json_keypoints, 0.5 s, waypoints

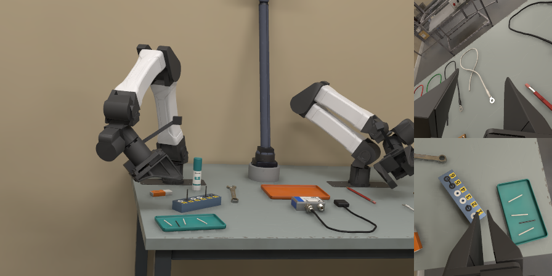R 359 -324 96, 12 65 -75, 97 7 22, 14. L 279 318 102, 91 -16 -38, -38 -68 -63, 75. Camera 2041 -552 523, -97 17 -19, 16 98 6
{"right": {"points": [344.3, -402.0, 186.8, 342.1, -325.5, 92.8, 375.1, -323.0, 100.2]}, "left": {"points": [169.8, 336.4, 147.2, 261.6, 285.1, 72.3, 297.3, 350.0, 131.9]}}

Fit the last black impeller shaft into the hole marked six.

{"right": {"points": [365.7, -389.7, 198.4, 375.0, -341.7, 87.5, 401.2, -325.8, 101.8]}}
